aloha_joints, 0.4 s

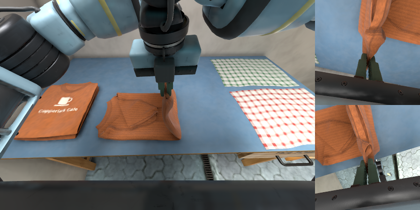R joints 144 15 -82 106 -71 102 96, 403 -22 1063, 12 -9 -99, -5 -100 9, 5. L joints 131 3 -75 65 83 -97 -120, 606 -25 1055, 24 -9 -97, 4 100 -9, 7. Torso joints 359. Base. Head 0 52. Camera 206 0 1254, 62 0 -78, 0 -100 0
[2.283, 0.059, -1.312, 1.140, 1.448, -1.690, -2.097, 0.06, 2.506, 0.258, -1.439, 1.854, -1.246, 1.776, 1.670, 0.05, 0.359, 0.000, 0.000, 0.000, -0.001, 0.902]

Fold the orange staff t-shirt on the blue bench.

[2.183, 0.230, -1.288, 1.327, 1.441, -1.617, -2.077, 0.06, 2.523, 0.097, -1.563, 1.758, -1.259, 1.716, 1.687, 0.00, 0.359, 0.000, 0.000, 0.000, -0.003, 0.900]
